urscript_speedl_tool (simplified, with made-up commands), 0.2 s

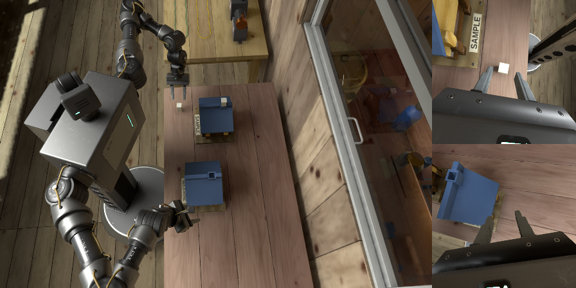R -76 1222 298, 50 82 27, 47 0 -88, 47. L -179 1340 930, -2 84 -54, -100 1 4, 47. Base. Camera 1428, 1 90 44, 100 -1 0

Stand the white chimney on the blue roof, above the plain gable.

right: speedl(in_tool([0.000, 0.000, 0.000, 0.00, 0.00, 0.00]), a=5)
right: rq_move(147)
left: speedl(in_tool([-0.002, -0.001, 0.023, 0.00, 0.00, 0.00]), a=5)
left: rq_move(145)
set_base([0.000, 0.000, 0.00])
